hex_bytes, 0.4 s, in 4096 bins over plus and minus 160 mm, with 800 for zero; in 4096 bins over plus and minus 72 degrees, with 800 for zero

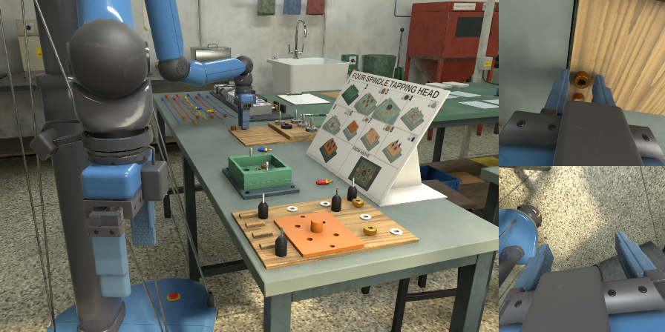R -136 259 421, 0 100 0, -4 0 -100, 94. L -22 386 1605, 0 100 0, 30 0 -95, 36. Base. Camera 415, 0 33 94, 100 0 0

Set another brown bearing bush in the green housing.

800800800800800800000800800800800800800FF1800800800
